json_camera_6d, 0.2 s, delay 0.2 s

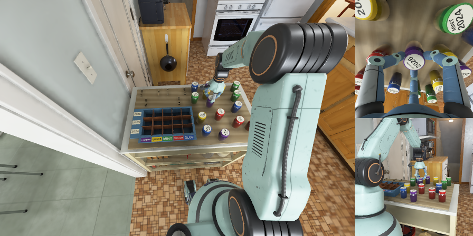R 220 -128 757, 0 52 85, 20 -83 51, 41, tips 0 -28 146, 26 15 146, -23 14 146. Base. Head -4 58. Camera 684, 0 -53 -85
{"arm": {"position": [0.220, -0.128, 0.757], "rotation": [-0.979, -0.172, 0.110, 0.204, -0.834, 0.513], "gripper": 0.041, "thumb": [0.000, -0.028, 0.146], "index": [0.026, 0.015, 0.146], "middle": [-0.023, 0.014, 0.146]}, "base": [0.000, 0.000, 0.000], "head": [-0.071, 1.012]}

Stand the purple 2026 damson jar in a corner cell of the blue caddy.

{"arm": {"position": [0.174, -0.157, 0.690], "rotation": [-0.979, -0.172, 0.110, 0.204, -0.834, 0.513], "gripper": 0.026, "thumb": [0.000, -0.007, 0.137], "index": [-0.001, -0.001, 0.132], "middle": [0.002, -0.001, 0.132]}, "base": [0.000, 0.000, 0.000], "head": [-0.073, 1.010]}
